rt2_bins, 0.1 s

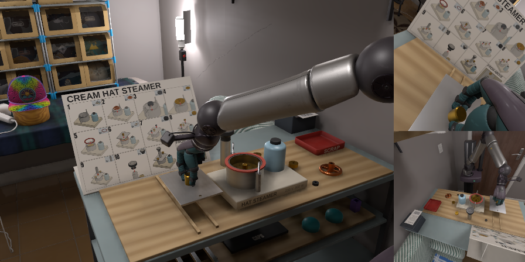R 558 291 92, 0 0 -100, 100 -9 0, 17, tips 15 30 124, 24 63 126, 6 63 125, -10 42 56, -22 42 51. Base. Camera -161 690 586, 79 -47 -40, -52 -85 -2

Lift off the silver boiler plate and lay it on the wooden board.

0 128 129 120 127 129 130 248 128 128 128 128 128 128 128 128 128 128 128 128 128 128 128 128 128 128
